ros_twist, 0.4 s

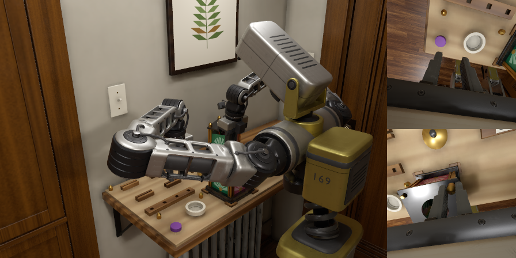R 354 -72 163, 14 -1 -99, -5 -100 0, 15. L 320 231 184, 0 0 -100, -5 -100 0, 32. Base. Camera -369 841 702, 66 -66 -37, -71 -70 -2

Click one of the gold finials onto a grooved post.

right_twist: {linear: {x: 0.000, y: 0.001, z: -0.040}, angular: {x: 0.00, y: 0.00, z: 0.00}}
right_gripper: {position: 0.000}
left_twist: {linear: {x: 0.000, y: 0.000, z: 0.000}, angular: {x: 0.00, y: 0.00, z: 0.00}}
left_gripper: {position: 0.032}
cmd_vel: {linear: {x: 0.000, y: 0.000}, angular: {z: 0.000}}
